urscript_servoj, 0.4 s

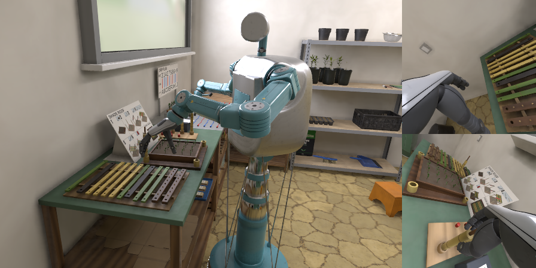R joints -25 54 54 61 89 -84 -81, 213 -681 959, 0 0 -100, 91 42 0, 32, tips 15 23 124, 21 70 125, 4 71 125. L joints 70 49 -74 111 43 -75 63, 515 211 1052, 0 0 -100, -100 0 0, 96, tips 15 12 123, 21 -106 124, 4 -106 125. Torso joints 417. Base. Camera 584 1203 1456, -22 -92 -32, -98 22 3
servoj([-0.4316, 0.9416, 0.9450, 1.0599, 1.5574, -1.4642, -1.4146]) # right
rq_move(169) # right
set_thumb([0.015, 0.023, 0.124]) # right
set_index([0.021, 0.070, 0.125]) # right
set_middle([0.004, 0.071, 0.125]) # right
servoj([1.2223, 0.8590, -1.2951, 1.9337, 0.7501, -1.3046, 1.0924]) # left
rq_move(0) # left
set_thumb([0.015, 0.012, 0.123]) # left
set_index([0.021, -0.106, 0.124]) # left
set_middle([0.004, -0.106, 0.125]) # left
set_torso([0.417])
set_base([0.000, 0.000, 0.0000])

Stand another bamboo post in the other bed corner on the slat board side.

servoj([-0.4271, 0.9412, 0.9395, 1.0545, 1.5558, -1.4610, -1.4185]) # right
rq_move(191) # right
set_thumb([0.015, 0.029, 0.125]) # right
set_index([0.022, 0.066, 0.126]) # right
set_middle([0.004, 0.067, 0.126]) # right
